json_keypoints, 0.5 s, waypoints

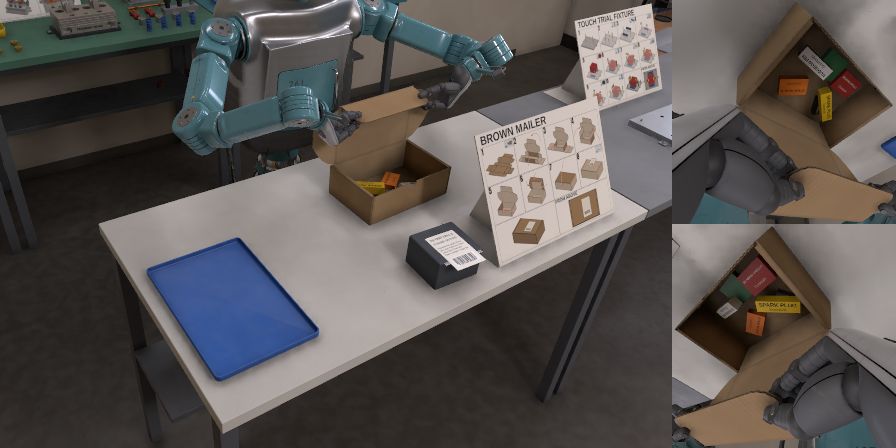R 501 -102 230, -19 98 4, -22 0 -97, 0, tips 15 38 124, 22 50 125, 5 51 125. L 498 105 230, -16 -99 4, 23 0 97, 0, tips 15 -38 124, 20 -50 125, 5 -51 124. Base. Camera 1506 -939 905, -63 50 -60, 59 81 6
{"right": {"points": [523.6, -219.9, 225.6, 503.4, -102.1, 240.2, 498.9, -102.2, 220.7], "thumb": [15.3, 38.5, 123.9], "index": [21.9, 49.9, 125.1], "middle": [4.7, 51.3, 124.7]}, "left": {"points": [516.9, 223.0, 225.6, 500.3, 104.7, 240.1, 495.7, 104.6, 220.6], "thumb": [14.8, -38.4, 124.2], "index": [20.1, -50.0, 125.3], "middle": [5.2, -51.2, 123.7]}, "base": [0.0, 0.0, 0.000]}

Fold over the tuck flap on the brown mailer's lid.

{"right": {"points": [514.6, -220.1, 201.6, 500.7, -102.2, 221.7, 489.6, -102.4, 205.0], "thumb": [18.9, 59.0, 115.4], "index": [19.4, 37.9, 119.6], "middle": [4.7, 45.2, 121.7]}, "left": {"points": [508.0, 222.8, 201.4, 497.3, 104.4, 220.4, 486.3, 104.4, 203.7], "thumb": [18.7, -59.4, 115.2], "index": [19.8, -37.4, 119.7], "middle": [5.1, -44.9, 120.4]}, "base": [0.1, 0.4, 0.000]}
